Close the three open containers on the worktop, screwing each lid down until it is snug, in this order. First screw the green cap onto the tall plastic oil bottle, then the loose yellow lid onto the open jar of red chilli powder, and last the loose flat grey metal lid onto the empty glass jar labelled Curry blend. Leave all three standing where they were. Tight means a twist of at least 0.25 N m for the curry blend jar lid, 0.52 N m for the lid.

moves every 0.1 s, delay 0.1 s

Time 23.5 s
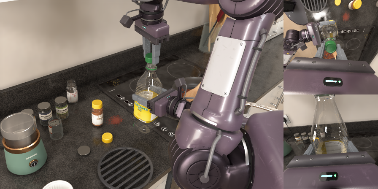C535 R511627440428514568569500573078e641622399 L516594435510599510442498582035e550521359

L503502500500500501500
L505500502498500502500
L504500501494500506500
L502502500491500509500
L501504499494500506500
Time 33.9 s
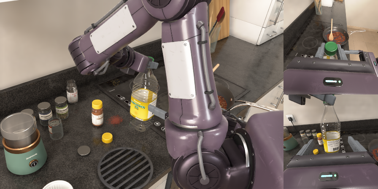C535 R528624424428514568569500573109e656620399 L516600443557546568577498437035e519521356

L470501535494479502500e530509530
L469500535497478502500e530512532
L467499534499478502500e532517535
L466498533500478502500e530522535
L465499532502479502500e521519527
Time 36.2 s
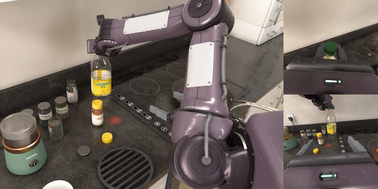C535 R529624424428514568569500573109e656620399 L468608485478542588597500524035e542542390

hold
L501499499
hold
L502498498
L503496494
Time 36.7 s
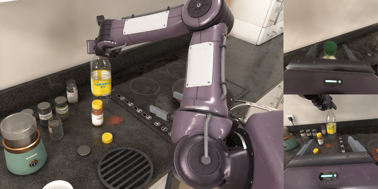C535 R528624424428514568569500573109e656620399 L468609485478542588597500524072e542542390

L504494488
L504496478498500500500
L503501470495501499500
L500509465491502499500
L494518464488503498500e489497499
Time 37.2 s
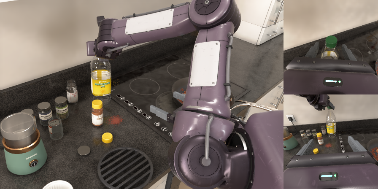C535 R529623424428514568569500573109e656620399 L469608475479547586597501523072e544538387

L483527469485504498500e476503505
L473532477484504498500e465510511
L465533487484504497500
L461531496485504497500
L462532505485505497500
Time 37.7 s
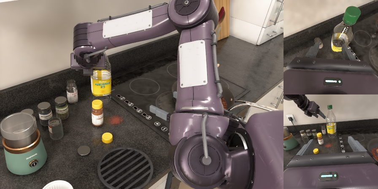C535 R528624424428514568569500573109e656620399 L456624463487570570599502516072e525544392

L466531512486505497500
L473528515488504498500
L480523515490503498500
L489515511493502499500
L494508506496501500500
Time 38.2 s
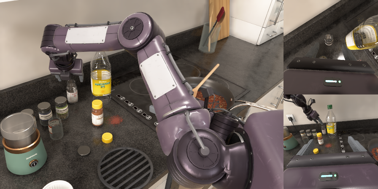C535 R528624424428514568569500573109e656620399 L440640470496585553600500508072e505560394

L498502503
L500499500500500500500
hold
hold
L502504501
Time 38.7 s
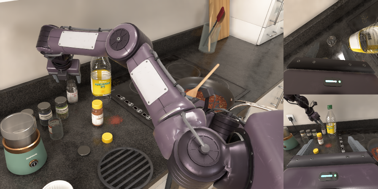C535 R529624424428514568569500573109e656620399 L438642472497587550600500507072e500564394

L502510504
L502518508
L502524511
L502524511
L502520510e490530501
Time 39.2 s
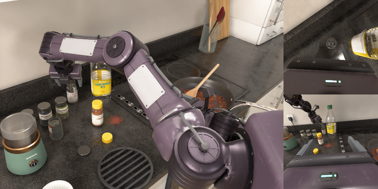C535 R528624424428514568569500573109e656620399 L438652476497587550600500507072e497574395

L502513507e491528500
L502507503e493520499
L502502500
hold
hold
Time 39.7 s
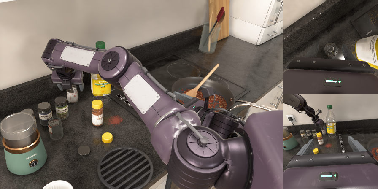C535 R528624424428514568569500573109e656620399 L438657480497587550600500507072e495581395

L502499497500500500460
L502499498500500500460
L502499498500500500460
hold
hold
L503498498500500500460
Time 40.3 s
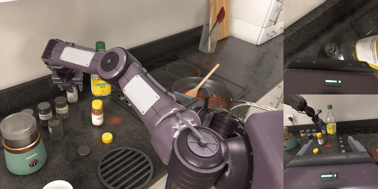C535 R528624424428514568569500573109e656620399 L438658480497587550600500507052e495581395

L503498498500500500460
L503498497500500500490
L502498497500500500490
L502498498501500501490
hold
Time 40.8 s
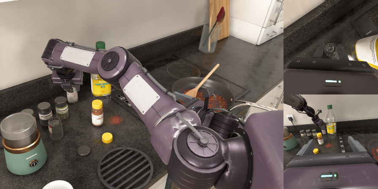C535 R528624424428514568569500573109e656620399 L438658480497587550600500507041e496580395

L503498498500500500500
hold
hold
hold
hold
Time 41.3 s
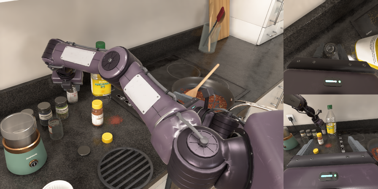C535 R528624424428514568569500573109e656620399 L438658480496587550600500507041e496580395

hold
hold
L504498498
hold
hold
L502498497
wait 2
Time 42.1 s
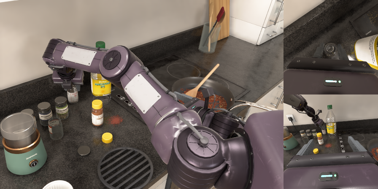C535 R528624424428514568569500573109e656620399 L439657480496587550600500507041e496580396

L502495498
L503490497
L506483492500501500500
L511477486500502500500
L516471478500502500500
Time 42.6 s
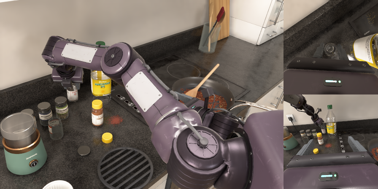C535 R528624424428514568569500573109e656620399 L440653478497587550600500506041e500573397

L520467471499503500500
L523465464499504501500
L525466460499505501500
L527467459499505500500e529470494
L529469460499505499500e525466487
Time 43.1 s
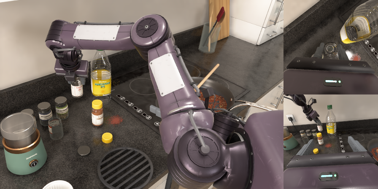C535 R529624424428514568569500573109e656620399 L451635460499587550600501499041e519554397

L534475463499506499500e525465483
L539481465499507500500e527469482
L546488469499508499500e528472481
R502500499500500500468 L551494473499508499500e530480484
R501505501500499500500 L552501480499509499500e532489490
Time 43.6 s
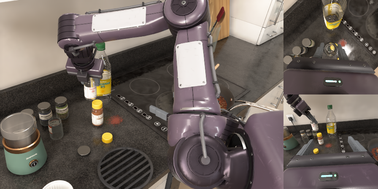C535 R528623424428514568569500573109e656620399 L471624442506587549599500488041e536537386

R499511504501497501500 L552507487499509499500e527491489
R497520511501495502500 L549513498499509499500e523496493
R495528517501493502500 L546518508500508500500e521505501
R493535524502490503500 L543524518500508500500
R491537529503489504500 L540527524500507500500
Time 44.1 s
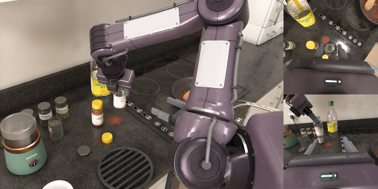C535 R526634430422511561562501579077e659623398 L497631440514587547596500472041e550538384

R492533529503490503500 L534525524501506500500
R492524526503491503500 L527520520501505500500
R495515518502494503500 L519512513501503500500e503507505
R498508510501496502500 L513506507501502500500e499501501
R500503503 L507501502e497500500
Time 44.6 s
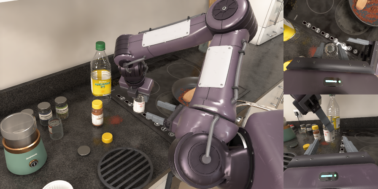C535 R522648444413504549549500587077e655625397 L512643452518587546593500463041e554543388

R501500500 Le498501501
hold
R501499500
hold
hold
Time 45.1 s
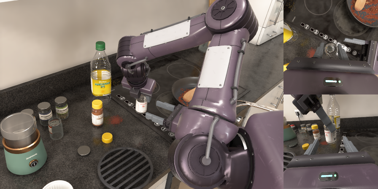C535 R522649445412503548548500588077e655625397 L513643452519587546593500463041e554542388

L500499499
R500499499 L499499499
L499499499
hold
hold
hold
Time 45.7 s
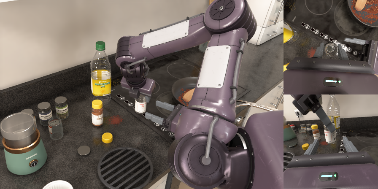C535 R522649445412503548548500588077e654625397 L512643452519587546593500463041e553543388

R497499501
R491499504
R482499508
R476500512
R473500512
R475499512
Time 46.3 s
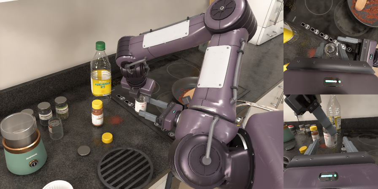C535 R513650450412503548548500588077e642626397 L512643452519587546593500463041e553543388

R482499509
R490499505
R496499501
hold
hold
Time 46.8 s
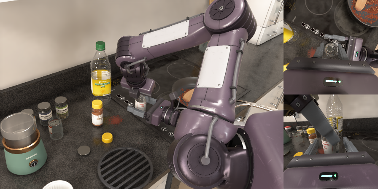C535 R505650454412503548548500588077e635625396 L513643452519587546593500463041e554543388

R501499499500500500460
R501499499500500500460
R501498499500500500460
hold
hold
R502499499501500500460
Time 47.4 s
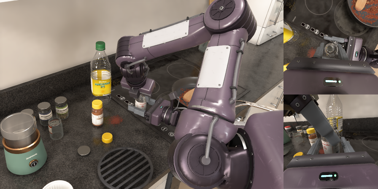C535 R505650454412504548548500588050e635625396 L512643452519587546593500463041e554543388

R501499499501500500460
R501499498500500500490
R501499498500500500490
R501499498500500500490
hold
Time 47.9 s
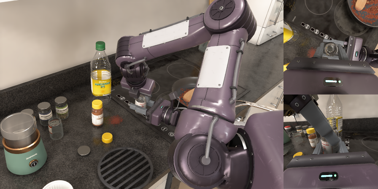C535 R505650454412504548548500588041e635625396 L512643452519587546593500463041e554543388

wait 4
L501499499500500501526
hold
hold
hold
L501499499
hold
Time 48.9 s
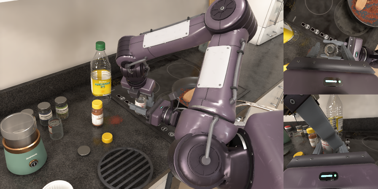C535 R505650453412504548548500588041e635625396 L512643452518587546593500463067e554543388

L501497497
L500492494
L497488489499497499500
L495487483497493497500
L491489478494486494500
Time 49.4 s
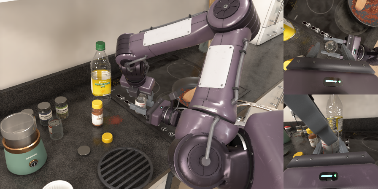C535 R505650454412504548548500588041e635625396 L511639448518587545595498468067e555540385

L486495472490478492500
L481504470486471490497
L476513472484465490500e483498503
L472519476483461491500e479501507
L470521479482460493500
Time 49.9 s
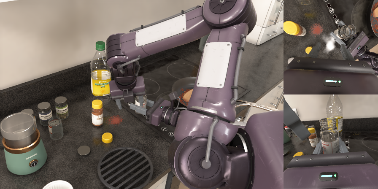C535 R505650454412504548548500588041e635625396 L501642435512594532596480520064e550537384

L470521481483460495500
L473521482484460498500
L478519482485463500500
L484516484487469502500
L489513488491477502500
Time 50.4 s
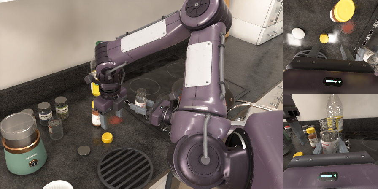C535 R505650454412504548548500588041e635625396 L485654426503600508555492583064e541541390

L494508491494484502500
L497504495497491502500
L499500497499497501500
L501499498
hold
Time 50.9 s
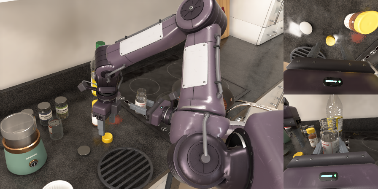C535 R505650454412504548548500588041e635625396 L482657423500600500537500593064e539544392

hold
L501504499
L502509499
L502517498e493509507
L502522498e491512509
L501522498
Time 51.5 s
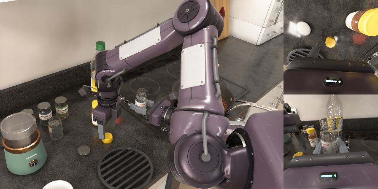C535 R505650454412504548548500588041e635625396 L483665422500600500537500593064e537547394

L501518499e498517511
L501512499e502515509
L502506499e502512507
L502502499
hold
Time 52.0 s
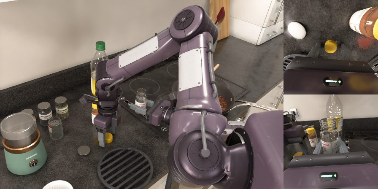C535 R505650454412504548548500588041e635625396 L483671423500600500537500593064e537553398

hold
L500499499500500500460
L501499499500500500460
L501498498500500500460
hold
L501499499
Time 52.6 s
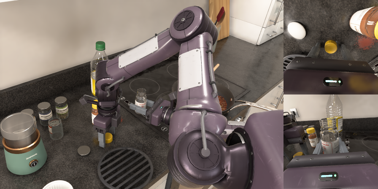C535 R505650454412504548548500588041e635625396 L483671422500600500537500593057e537553398

L501499499500500500460
L501499499500500500461
hold
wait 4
L502495499
L503490500500498500500
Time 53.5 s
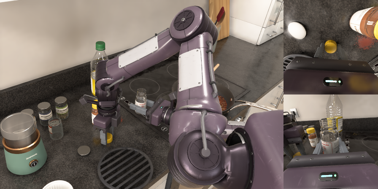C535 R505650454412504548548500588041e635625396 L483671422500600500537500593038e538553398

L506482503501494500500
L510476507501490500500
L515468512502484499500
L519462515502479498500
L522459518502476497500
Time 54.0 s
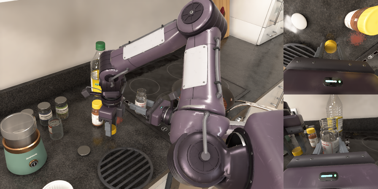C535 R505650454412504548548500588041e635625396 L488659427501600502518497598038e542543391

L525458521502474497500
L526459523502472497500e505482481
L526460524502471496500e505487484
L526463524502471496500e504491488
L525467524502471496500e503494492
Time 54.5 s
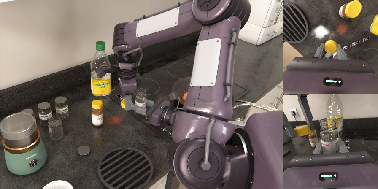C535 R505650454412504548548500588041e635625396 L501636439504600508466494594038e546533380

L523476520502474496500e503499499
L519485516501479496500e501501502
L513495510501486497500
L507501506501491498500
L504504502
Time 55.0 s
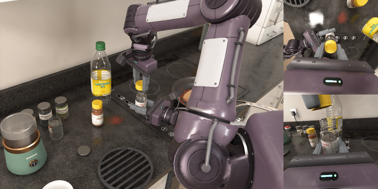C535 R505650454412504548548500588041e635625396 L511628448506599512434495575038e548532378

L502504499500499500500
L501502498
hold
hold
hold
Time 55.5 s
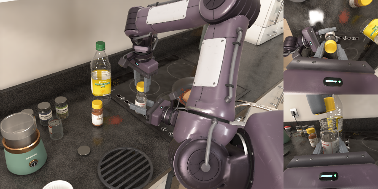C535 R505650454412504548548500588041e635625396 L511630449507599512431496572038e548532379

L501503499
L501507499
L501507498
L501505499
L502502501
L503501502498500502500
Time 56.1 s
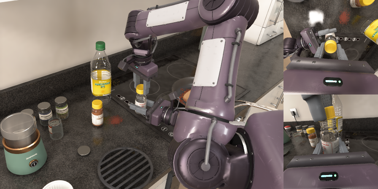C535 R505650454412504548548500588041e635625396 L511633449507599512431496572038e548534381

L503501501493500504500
L502502500489500506500
L501503499492500505500
L501504498
L500504497
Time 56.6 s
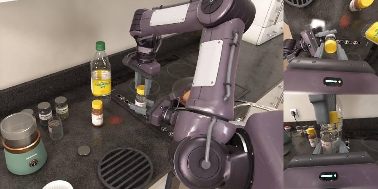C535 R505650454412504548548500588041e635625396 L512634450499600500431500573038e549537384

L500504497
hold
L501502499
hold
L501501499
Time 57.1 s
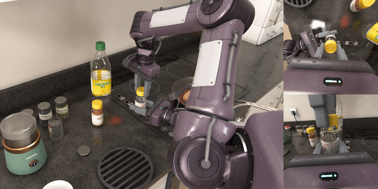C535 R505650454412504548548500588041e634625396 L512636450500600500431500573038e549537384

L501501499500503500500
L501501498500522500500
L501501498500542500500
L501501499500551501500
L501502499500553501500
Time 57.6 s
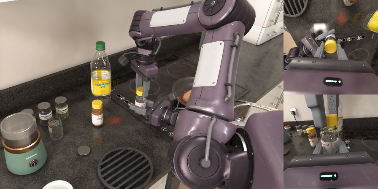C535 R505650454412504548548500588041e635625396 L511635450500600500467500594038e552540387

L501502499500554500500
L501501498500554500500
L501501498501553501500e505511507
L501501498501553501500e501506504
L501501498500554501500e498503503
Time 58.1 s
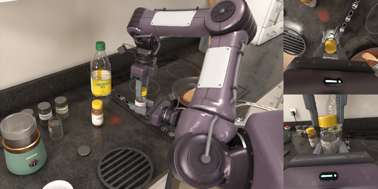C535 R505650454412504548548500588041e635626396 L512636450500600500562500579038e555545389

L501501499500554501500e498503504
L501501499501553500500e498503503
L501501499501553500500e498503503
L501501499500553501500e498503503
L501501499500553501500e498503503
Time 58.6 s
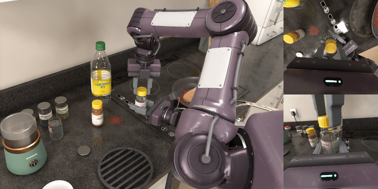C535 R505650454412503548548500588041e635625396 L511636450500600500600500490038e555545389

L501501499501554500500e498503503
L501500499501554500500e498502503
L501500499501554501500e499503503
L502501499501553501500e498502502
L502501499500553501500e497502502
